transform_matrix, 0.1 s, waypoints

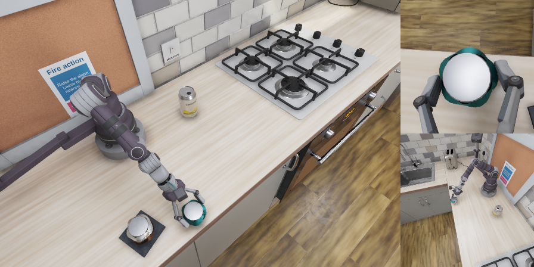R 393 -16 49, 58 12 -81, 20 -98 0, 64. Camera 600 -148 671, -48 42 -77, 71 71 -5
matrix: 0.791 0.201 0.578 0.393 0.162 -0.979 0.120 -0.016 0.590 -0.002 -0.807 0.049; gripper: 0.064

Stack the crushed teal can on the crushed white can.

matrix: 0.793 0.202 0.575 0.375 0.160 -0.979 0.122 -0.046 0.588 -0.004 -0.809 0.087; gripper: 0.055
